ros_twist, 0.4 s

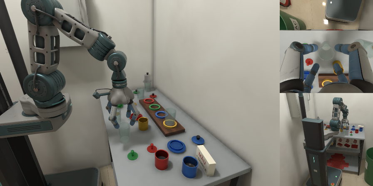R 463 -168 118, 0 0 -100, 59 81 0, 72, tips 0 -46 157, 45 0 158, 0 45 158, -45 0 158. Camera 453 -749 486, 14 91 -39, 99 -17 -3

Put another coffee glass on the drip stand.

twist: {linear: {x: 0.000, y: 0.002, z: -0.032}, angular: {x: 0.00, y: 0.00, z: 0.00}}
gripper: {position: 0.072}
thumb: {thumb_x: 0.000, thumb_y: 0.000, thumb_z: 0.000}
index: {index_x: 0.000, index_y: 0.000, index_z: 0.000}
middle: {middle_x: 0.000, middle_y: 0.000, middle_z: 0.000}
ring: {ring_x: 0.000, ring_y: 0.000, ring_z: 0.000}
